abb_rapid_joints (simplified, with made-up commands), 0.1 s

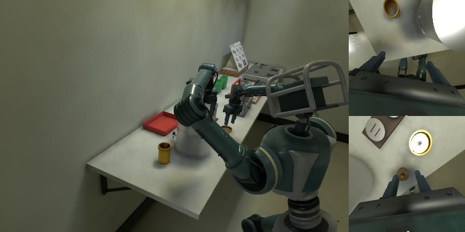R joints 119 38 -117 93 -72 78 -128, 509 -198 909, 9 -1 -100, -6 -100 1, 44. L joints 146 38 -113 99 -46 98 -125, 380 171 1094, 0 0 -100, 0 -100 0, 110. Torso joints 266. Base. Camera -334 888 1574, 71 -56 -44, -59 -80 6
T_ROB_R: MoveAbsJ [118.7,37.8,-117.0,93.1,-72.3,78.1,-127.5], v10, fine, tool0;
T_ROB_R: g_MoveTo 44.3;
T_ROB_L: MoveAbsJ [145.7,38.0,-113.1,99.3,-46.4,97.9,-124.6], v10, fine, tool0;
T_ROB_L: g_MoveTo 110.0;
Set_torso [265.6];
Set_base [0.0,0.0,0.0];

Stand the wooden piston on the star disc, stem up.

T_ROB_R: MoveAbsJ [118.1,35.6,-115.9,93.6,-67.9,80.7,-125.5], v300, fine, tool0;
T_ROB_L: MoveAbsJ [145.7,38.0,-113.1,99.4,-46.5,97.8,-124.5], v10, fine, tool0;
Set_base [-0.1,0.0,0.0];
